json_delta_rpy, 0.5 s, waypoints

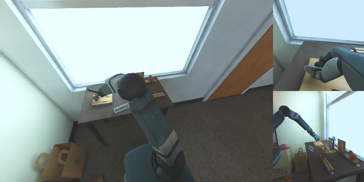R 597 394 58, -1 61 -79, 97 -19 -16, 1, tips 16 37 124, 23 50 125, 7 55 125. Camera 19 156 664, 69 -15 -71, -21 -98 0

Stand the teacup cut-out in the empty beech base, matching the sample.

{"arm": {"position": {"x": -0.1, "y": 0.4, "z": 0.0}, "grip": 0.32, "thumb": {"thumb_x": -0.3, "thumb_y": -15.2, "thumb_z": 0.1}, "index": {"index_x": 0.1, "index_y": 18.5, "index_z": 0.1}, "middle": {"middle_x": 0.0, "middle_y": 15.5, "middle_z": 0.1}}}
